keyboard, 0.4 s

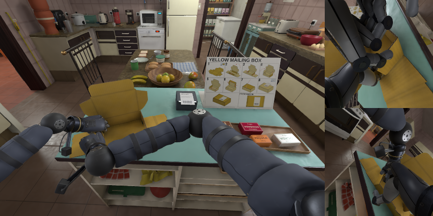R -267 477 299, -13 94 33, -70 -32 64, 36, tips 15 12 112, 15 82 113, 6 44 74, -10 40 66, -21 39 59. L -299 512 432, -16 88 45, -94 1 -34, 0, tips 12 -42 123, 16 -54 125, 4 -54 124, -12 -54 121, -28 -52 109. Base. Head -19 40. Camera 536, 0 64 77, 100 0 0

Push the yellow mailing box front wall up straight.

R> d5 f11 w16 q1 l2
